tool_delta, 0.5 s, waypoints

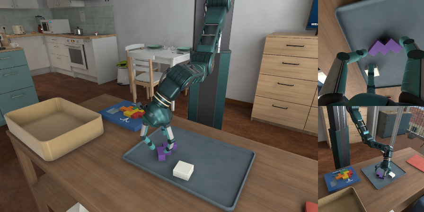R -11 409 574, 0 100 0, 97 0 25, 75, tips 0 -20 153, 71 41 152, -30 17 152. Base. Camera 475, -1 42 91, 100 2 0

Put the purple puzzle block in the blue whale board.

R501501536500500501499t500499500i500500500m500500500
